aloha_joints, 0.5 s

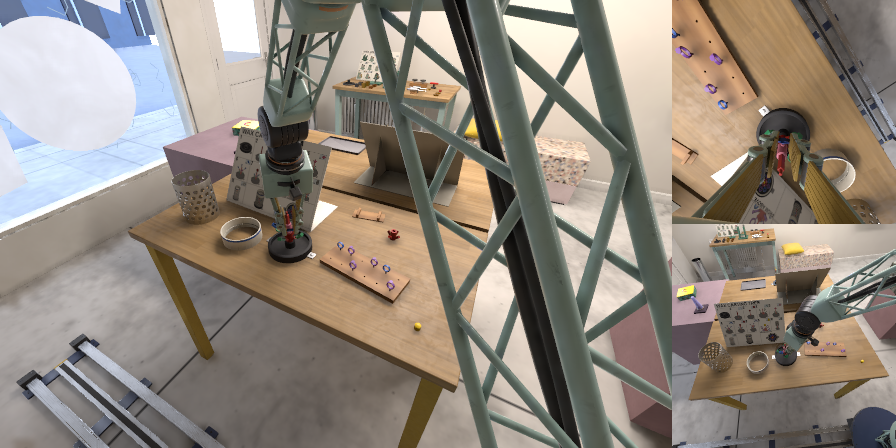R joints -27 32 104 -4 29 -167, 772 363 122, 24 8 -97, -29 96 1, 21. Torso joints 56. Base. Camera 67 212 651, 80 1 -59, 2 -100 0
[-0.467, 0.563, 1.818, -0.064, 0.510, -2.914, 0.12, 0.056, 0.000, 0.000, 0.000]

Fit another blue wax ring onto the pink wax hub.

[-0.470, 0.546, 1.831, -0.073, 0.506, -2.904, 0.20, 0.056, 0.000, 0.000, 0.000]
